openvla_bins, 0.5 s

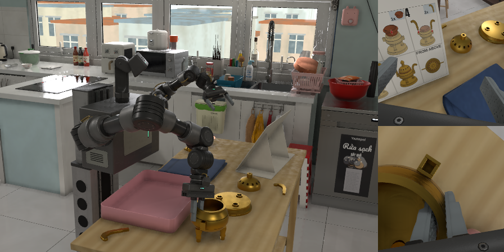R 26 327 1533, -8 99 -10, -87 -11 -48, 12. L 179 -109 2291, 46 69 -55, -87 25 -42, 110. Base. Camera 842, 2 -96 -28

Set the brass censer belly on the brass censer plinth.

127 125 127 128 128 128 1 128 128 128 128 128 128 255 128 128 128
